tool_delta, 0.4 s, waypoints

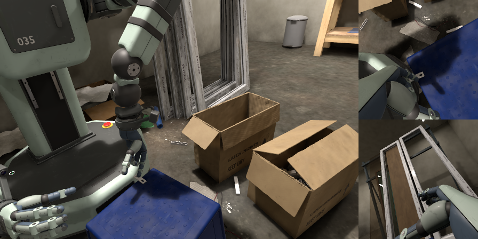R -224 300 252, 93 0 36, 32 -43 -84, 81, tips 13 -10 103, 18 89 104, 3 90 105, -11 90 102. L -147 381 400, -20 66 -73, -18 -75 -63, 48, tips 13 2 104, 12 -81 105, 5 -37 62, -8 -34 56. Camera 730, -4 51 86, 100 7 0

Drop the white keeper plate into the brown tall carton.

R500500500500500500500 L482490490482508497488t500491500i500510500m500500500r500500500
